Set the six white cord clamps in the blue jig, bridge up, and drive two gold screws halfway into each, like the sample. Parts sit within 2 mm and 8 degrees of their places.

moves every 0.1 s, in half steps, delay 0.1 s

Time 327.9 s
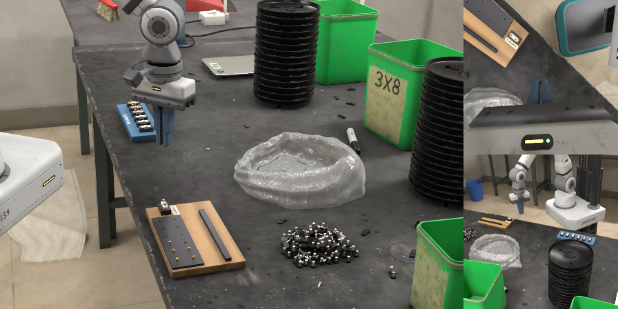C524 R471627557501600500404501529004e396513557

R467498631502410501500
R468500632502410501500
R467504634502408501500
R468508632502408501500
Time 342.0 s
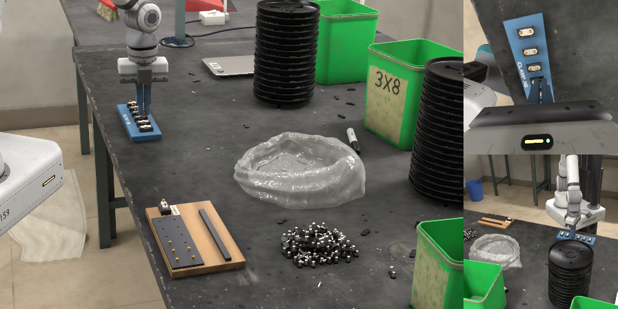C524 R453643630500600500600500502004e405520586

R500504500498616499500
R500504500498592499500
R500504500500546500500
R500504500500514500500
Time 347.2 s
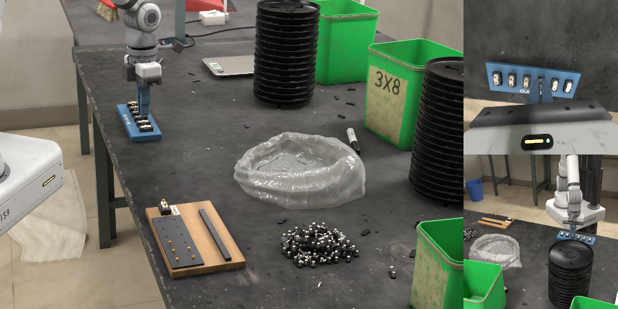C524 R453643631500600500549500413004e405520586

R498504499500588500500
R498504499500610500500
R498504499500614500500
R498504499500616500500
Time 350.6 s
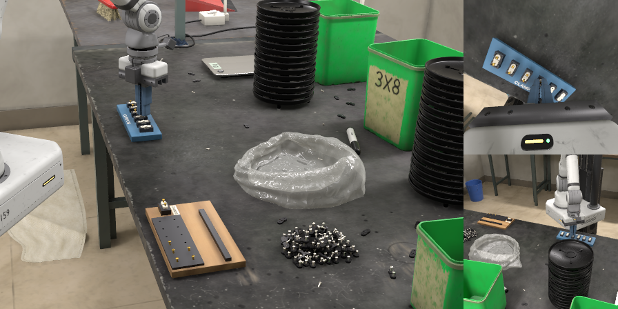C524 R453644630500600500583500444004e405520586

hold
hold
R500500500500492500500
R500498500500450500500
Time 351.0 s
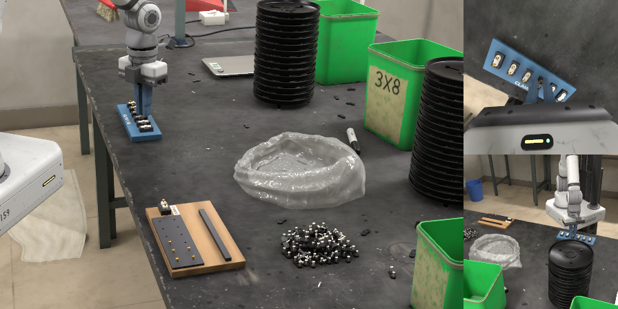C524 R453644631500600500584500445009e405520586

R500496500500406500500
R500496500502384501500
R500500500502380501500
R501500498500380500500
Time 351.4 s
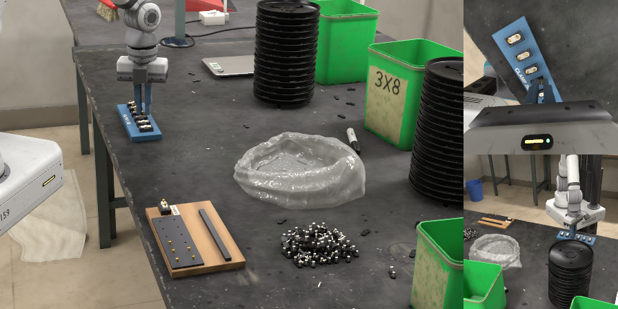C524 R453643631500600500598500519009e405520586

R498500499500380500500
R498500499500380500500
R500500500500378500500
R500500500499378502500
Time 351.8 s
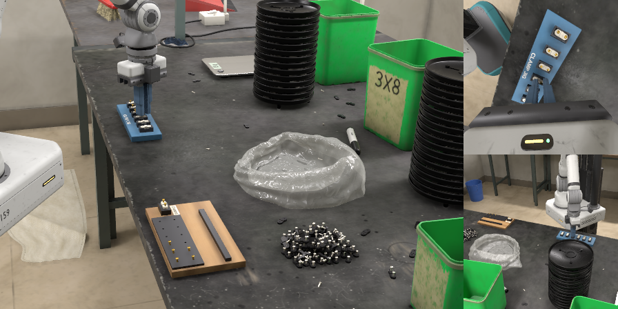C524 R453643630501600500548500588009e405519585

R500500500499380502500
R500500500502380501500
R500500500502380501500
R500500500500380500500
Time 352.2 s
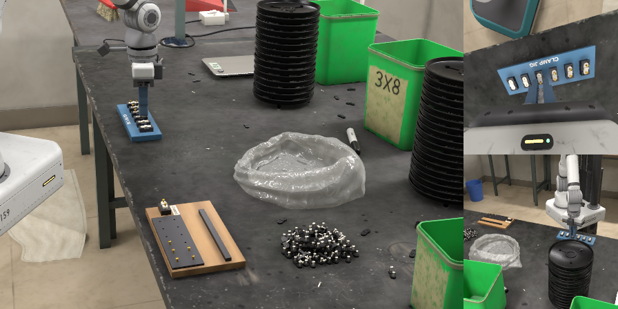C524 R453643630500600500463500593009e405519585

R500500500500378500500
R500500500500378500500
R500500500500380500500
R500500500500380500500
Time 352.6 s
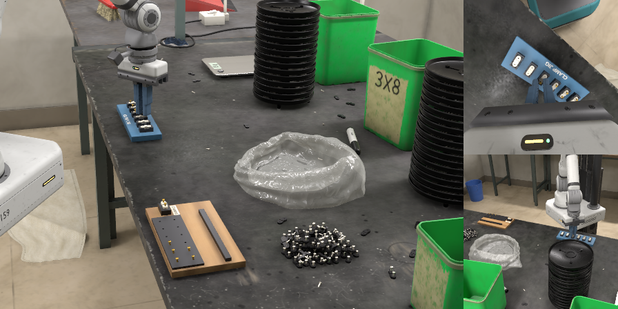C524 R453643630500600500405500530009e405519585

R500498500500380500500
R500498500500380500500
R500500500500378500500
R500500500499378502500
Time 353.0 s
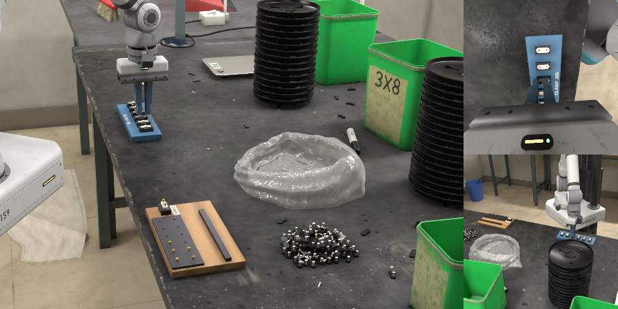C524 R453643630500600500416500446009e405519585

R500500500499380502500
R500500500500380500500
R500500500502380501500
R500500500502380501500
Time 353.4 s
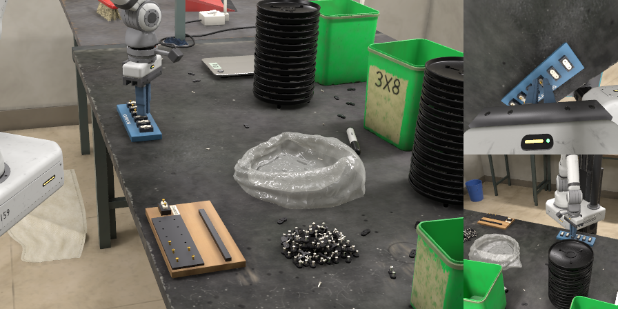C524 R453643630500600500488500401009e405520586

R500502500500386500500
R500500500500416500500
R500500500500452500491
R501500498500480500500
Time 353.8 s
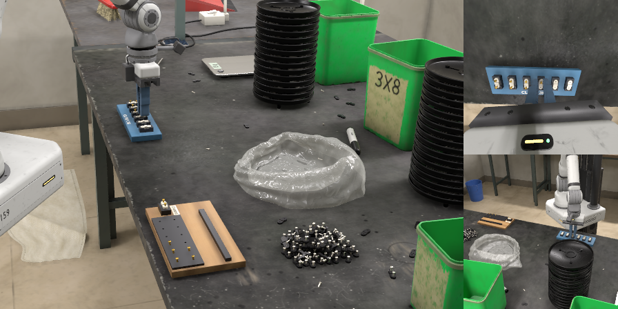C524 R453644631500600500548500412007e405520586

hold
hold
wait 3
R500502500
R500504500500508500500
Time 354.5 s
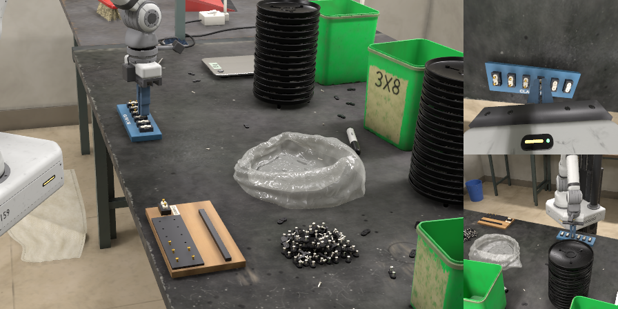C524 R453644630500600500550500414003e405520586

R500504500500546500500
R500504500500588500500
R500504500500610500500
R499504502500614500500
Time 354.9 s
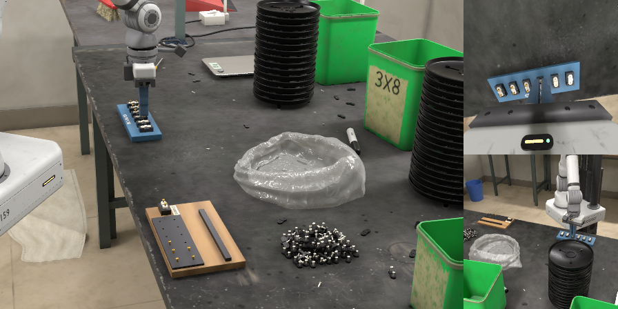C524 R453644630500600500500500400003e405520586

R499504502500616500500
R499504502500616500500
R499504502500616500500
R499504502500616500500
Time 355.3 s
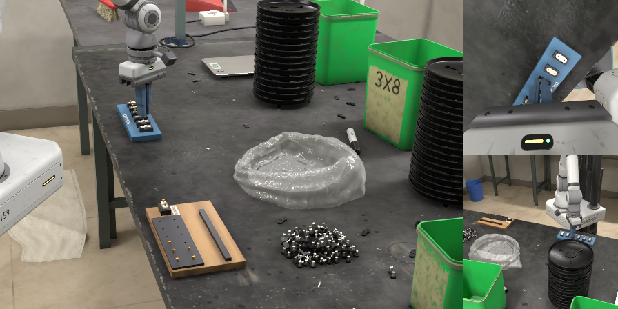C524 R453644630500600500426500432004e405520586

R499504502500616500500
R499504502500616500500
R499504502500616500500
R499504502500616500500
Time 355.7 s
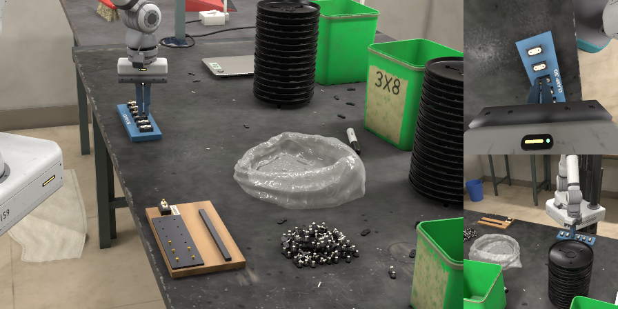C524 R453644630500600500400500509004e405520586

R499504502500616500500
R500504500500616500500
R500504500500616500500
R500504500500616500500
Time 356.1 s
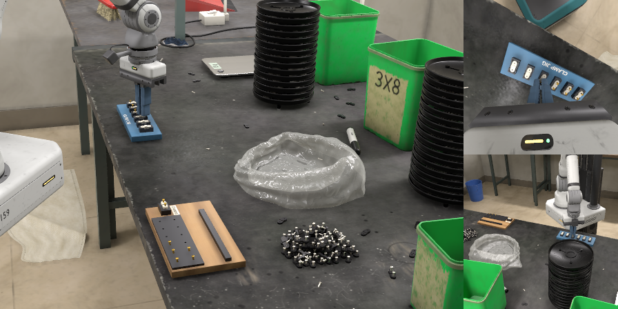C524 R453644630500600500440500580004e405520586

R500504500498616499500
R500504500498616499500
R500504500500616500500
R500504500501614498500
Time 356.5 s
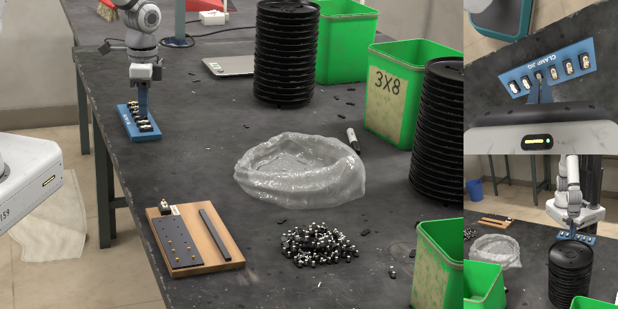C524 R453644630500600500519500598004e405520586

R500504500501616498500
R500504500500616500500
R500504500500616500500
R500504500498616499500
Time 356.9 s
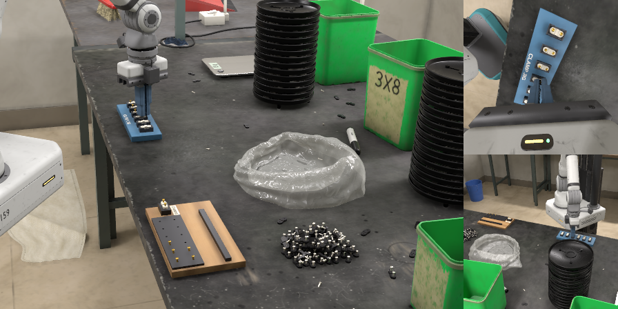C524 R453644630500600500586500552004e405520586

R500504500498616499500
R500504500500616500500
R500504500500616500500
R500504500500608500500
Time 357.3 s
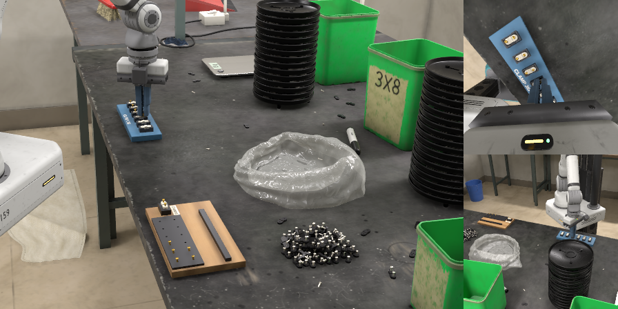C524 R453644630500600500596500471004e405520586

R499504502500570500500
hold
hold
hold
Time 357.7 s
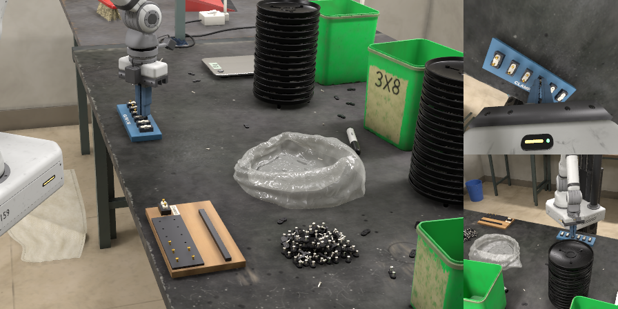C524 R453644630500600500583500444004e405520586

R500502500
R500500500500502500510
R500500500500502500506
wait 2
R500500500500492500500
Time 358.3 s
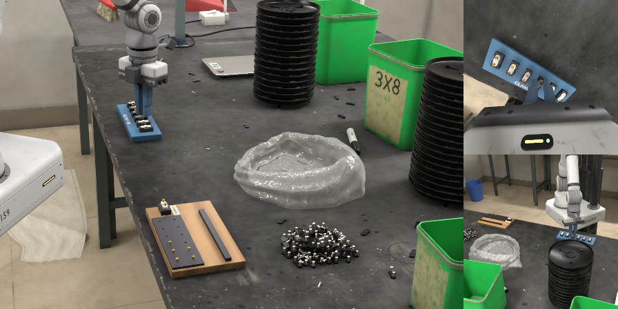C524 R453644630500600500582500443009e405520586

R500498500500450500500
R500496500500406500500
R500496500500384500500
R500498500502380501500
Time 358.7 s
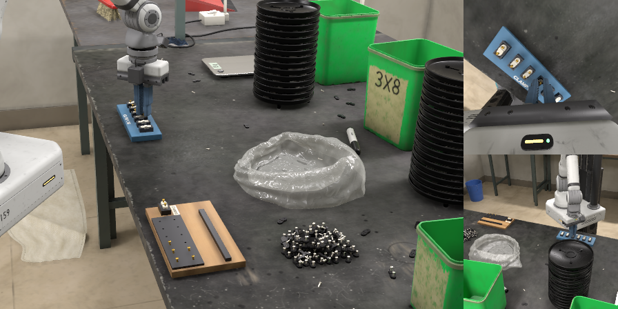C524 R453643630500600500599500485009e405520586

R500500500502380501500
R500500500500380500500
R500500500500380500500
R500500500500378500500
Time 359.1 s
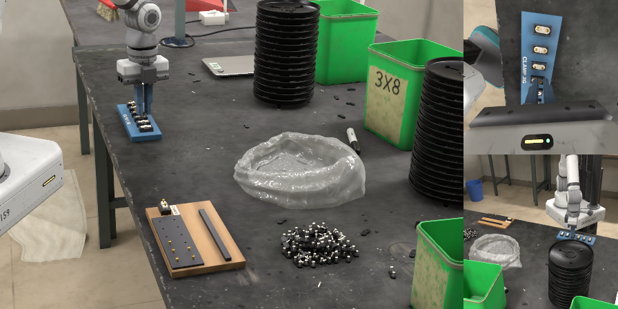C524 R453643630500600500574500567009e405520586

R500500500500378500500
R499500502499380502500
R500500500499380502500
R500500500502380501500
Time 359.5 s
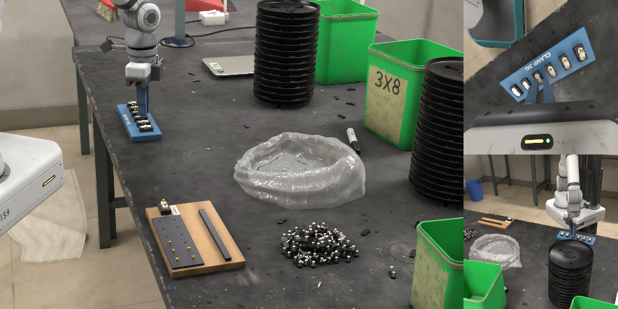C524 R453643631500600500496500600009e405520586

R498500499502380501500
R500500500500378500500
R500500500500378500500
R500500500500380500500
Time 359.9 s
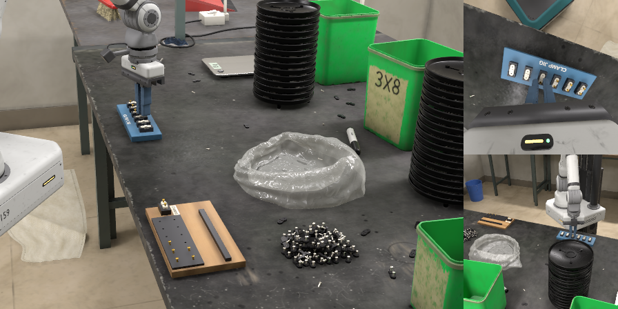C524 R453644630500600500420500560009e405520586

R500500500500380500500
R500500500500378500500
R500500500500378500500
R500500500500380500500
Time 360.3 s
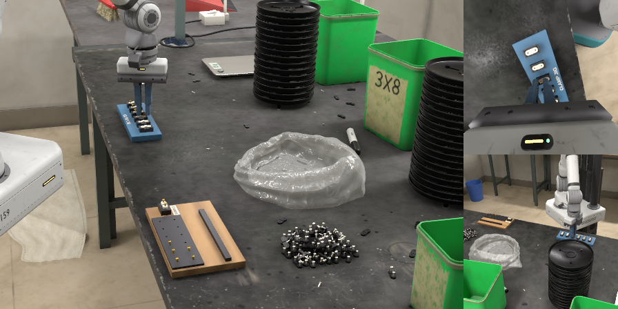C524 R453644630500600500403500476009e405520586

R500500500500380500500
R500498500499380502500
R500500500500380500500
R500500500500380500500
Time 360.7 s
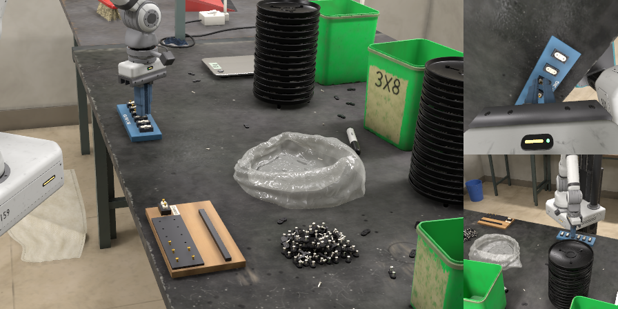C524 R453643630500600500457500410009e405520586

R498500499500378500500
R500500500502384501500
R500500500502418501500
R500500500500454500491
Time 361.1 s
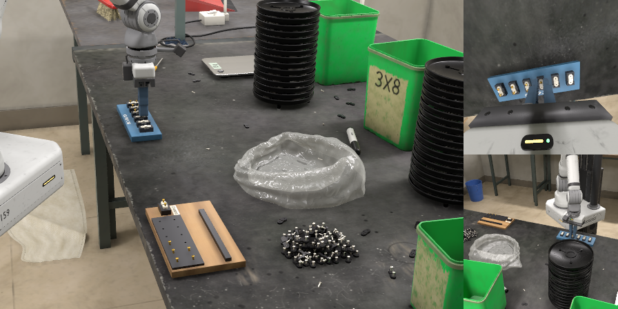C524 R453644630500600500538500408009e405520586

R500500500500480500500
hold
hold
hold
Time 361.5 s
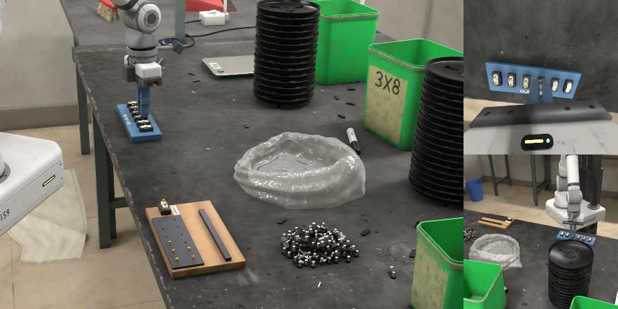C524 R453644630500600500550500414004e405520586

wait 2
R500502500
R500504500500508500500
R500504500500546500500
R500504500498588499500
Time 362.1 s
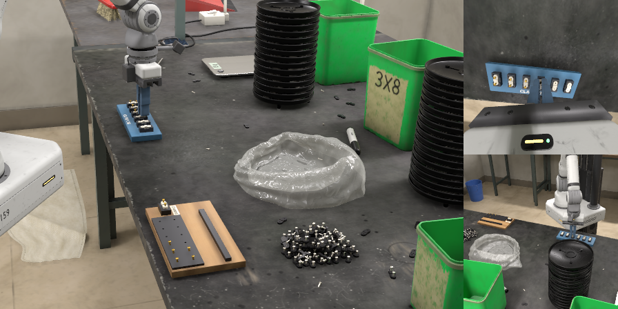C524 R453644630500600500545500411004e405520586

R500504500498610499500
R500504500500614500500
R500504500500616500500
R500504500500616500500
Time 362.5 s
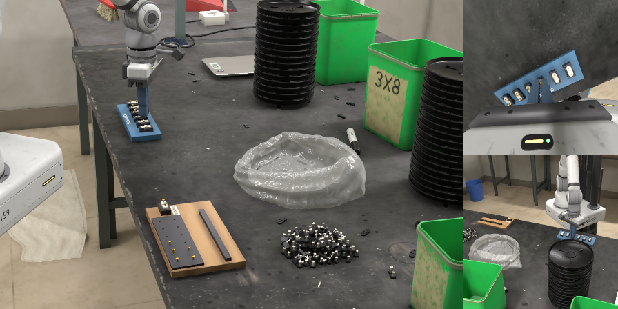C524 R453644630500600500470500405004e405520586

R500504500500616500500
R499504502500616500500
R499504502500616500500
R499504502500614500500
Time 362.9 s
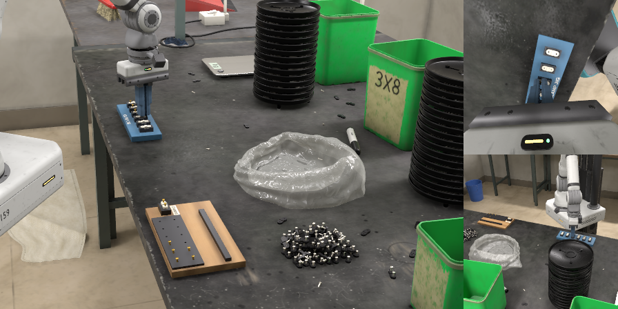C524 R453644630500600500409500459004e405520586

R500504500500614500500
R500504500500616500500
R500504500500616500500
R499504502500616500500
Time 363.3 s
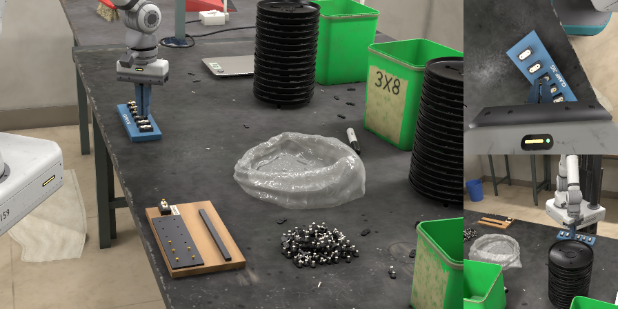C524 R453644630500600500408500540004e405520586

R499504502500616500500
R499504502500616500500
R500504500500616500500
R500504500500616500500
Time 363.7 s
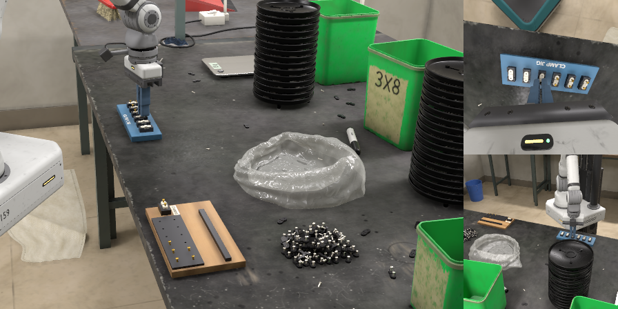C524 R453644630500600500468500595004e405520586

R500504500500616500500
R500504500500616500500
R500504500500616500500
R500504500498616499500
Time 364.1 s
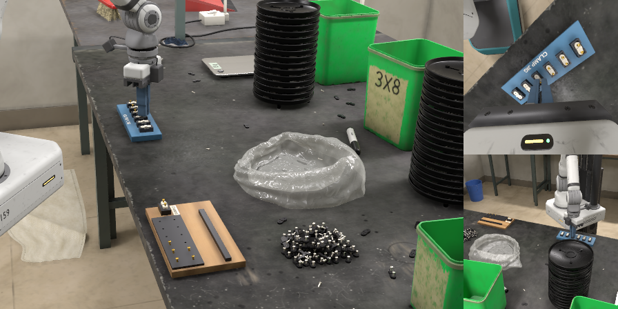C524 R453644630500600500549500587004e405520586

R499504502498616499500
R499504502501614498500
R499504502501614498500
R500504500500616500500
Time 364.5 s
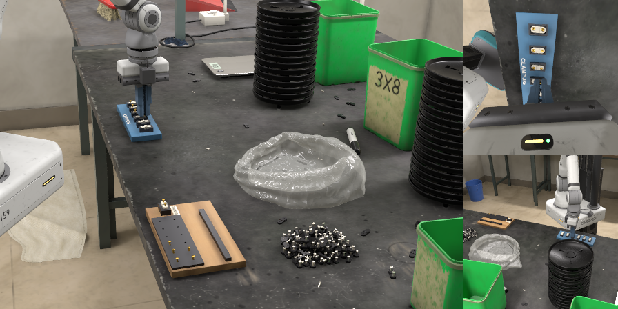C524 R453644630500600500597500523004e405520586

R500504500500616500500
R500504500500608500500
R499504502500570500500
R499504502500528500500
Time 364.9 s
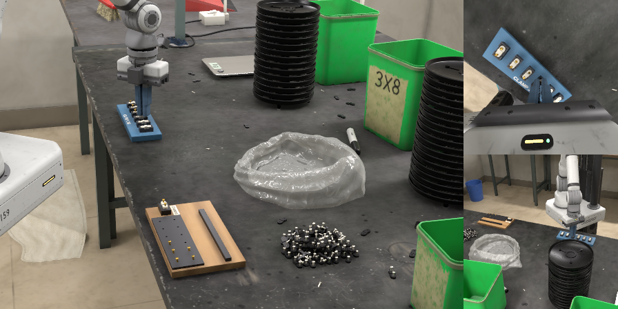C524 R453644630500600500586500448004e405520586

hold
hold
R500502500500500500510
R500500500500500500508
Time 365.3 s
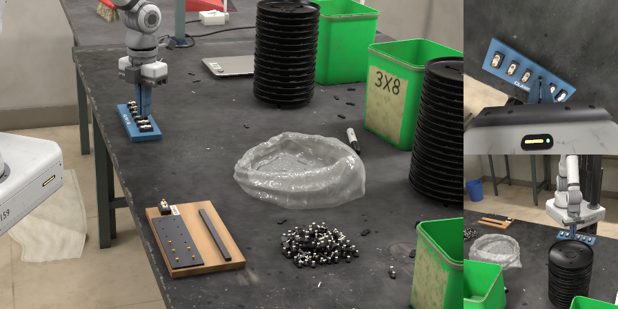C524 R453644630500600500583500444004e405520586

hold
hold
hold
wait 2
R498486499500486500500
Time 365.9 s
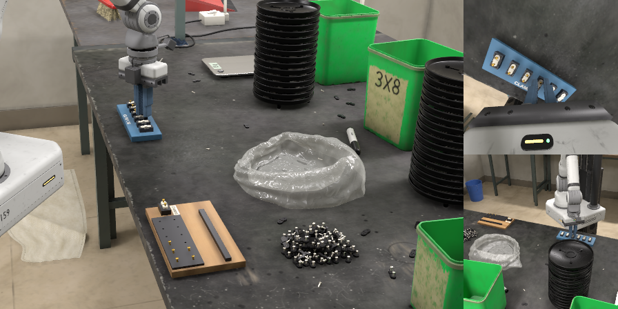C524 R453644630500600500583500444012e405520586

R501472493500474500500
R506464472500468500500
R510464447499466502500
R515468418499466502500
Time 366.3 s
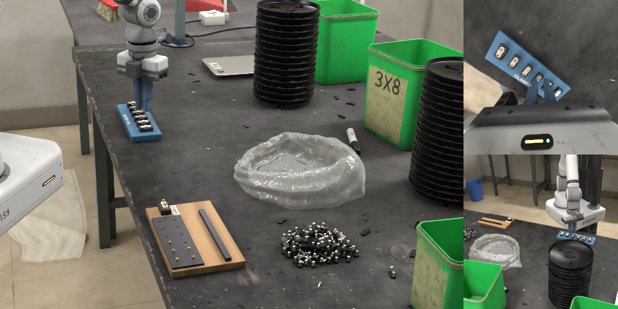C524 R454638626500600500592500460012e402517580

R520472399500468500500
R525478383500468500500
R527482374500466500500
R526486368497466500500
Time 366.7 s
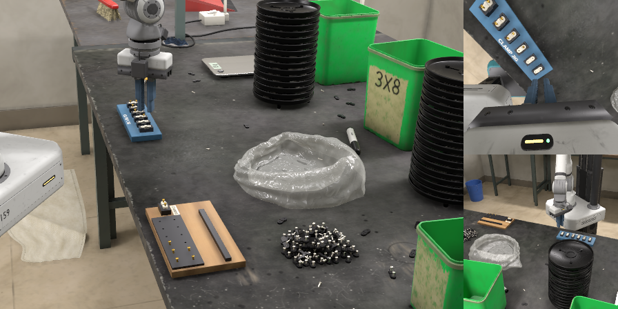C524 R459633604500600500599500483012e397514569

R526488368497468500500
R526492368498468499500
R526494368498468499500
R526498368497466500500
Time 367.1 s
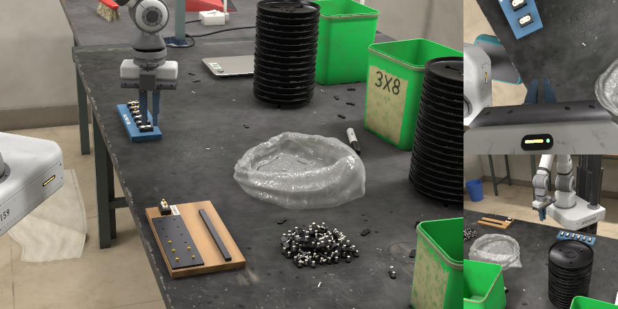C524 R464631577500600500600500507012e394512561

R529500368497466500500
R529502368498466499500
R529502368498468499500
R529506368497468500500
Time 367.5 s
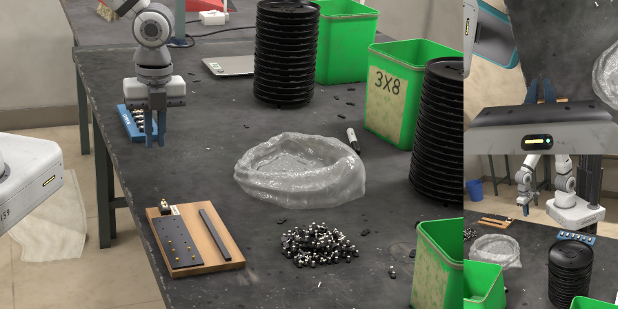C524 R469630549501600500595499532012e398513554

R529510368497468500500
R527512371498466499500
R526514376498466499500
R525516386498466499500
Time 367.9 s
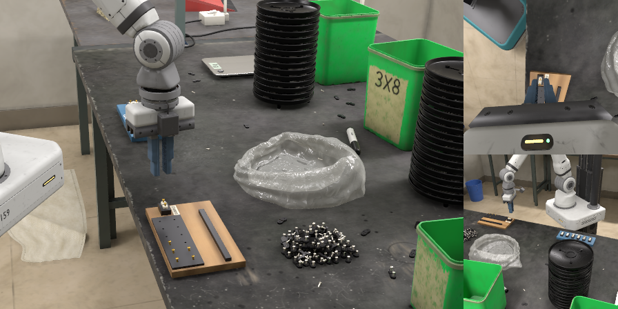C524 R475632522501600499584499554012e407517545

R523518399497468500500
R519520413497468500500
R518522428498468499500
R513524444498466499500
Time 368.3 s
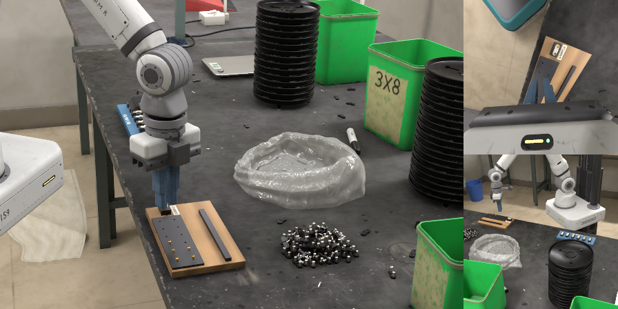C524 R479636501501600499569500572012e414521535

R509524459498468499500
R506520476498476499500
R501516488498484499500
R500510497
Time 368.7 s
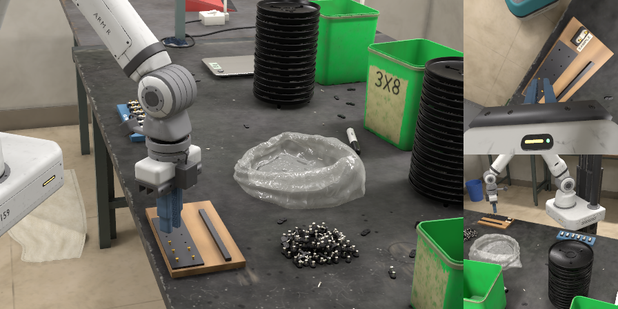C524 R481641494502600499553500585012e418524531

R500504500500498500500
hold
R500498500
hold
hold
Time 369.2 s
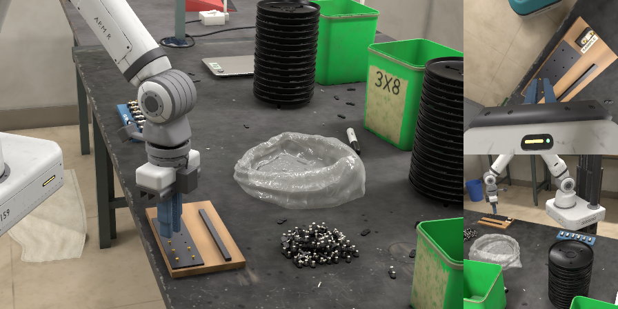C524 R481642493502600499551500586012e418524531

R500508500
R500514500
R500516500
R500512500
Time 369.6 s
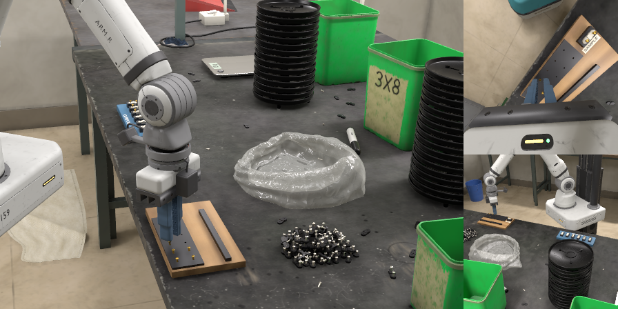C524 R481644493502600499551500586012e419525530

R500510500
R500508500
R500506500
R500502500500500500497
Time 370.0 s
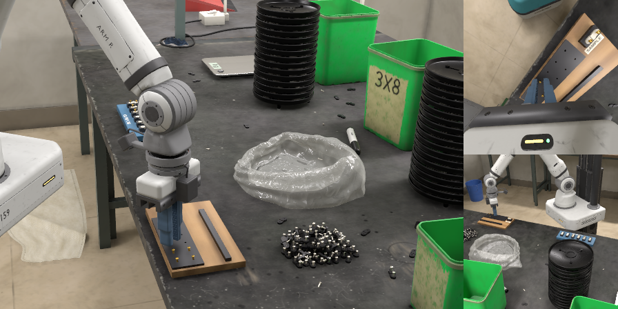C524 R481646493502600499551500586012e420526530

hold
hold
R500500500498500499497
hold
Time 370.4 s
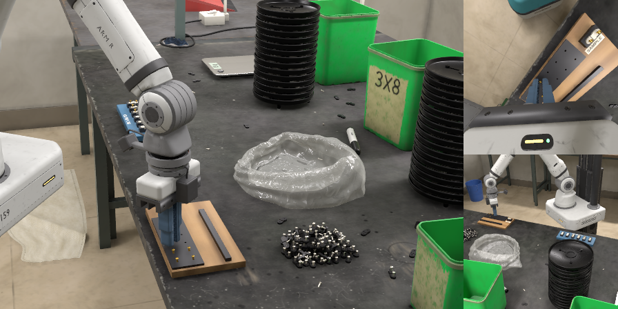C524 R481646493503600498551500586004e420526530

hold
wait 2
R500500500500500500510
R500500500500500500506
hold
